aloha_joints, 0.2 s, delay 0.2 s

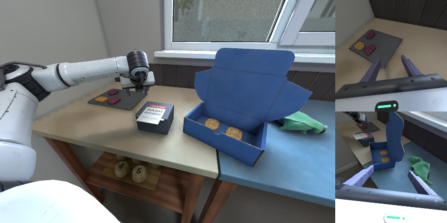R joints 77 48 -28 89 -78 94 -21, 530 -210 226, 35 71 -61, 90 -44 0, 128. L joints 120 68 -108 110 -125 98 89, 517 499 110, 43 61 -66, 81 -58 -1, 74. Torso joints 277. Base. Head 34 33. Camera 144 50 349, 69 48 -54, 57 -82 0
[2.099, 1.188, -1.885, 1.924, -2.185, 1.716, 1.551, 0.58, 1.351, 0.845, -0.493, 1.549, -1.354, 1.646, -0.372, 1.00, 0.277, 0.000, 0.000, 0.000, 0.601, 0.570]

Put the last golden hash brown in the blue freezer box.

[2.026, 1.284, -1.898, 1.727, -2.316, 1.705, 1.554, 0.58, 1.351, 0.845, -0.493, 1.548, -1.354, 1.646, -0.372, 1.00, 0.277, 0.000, 0.000, 0.000, 0.600, 0.570]
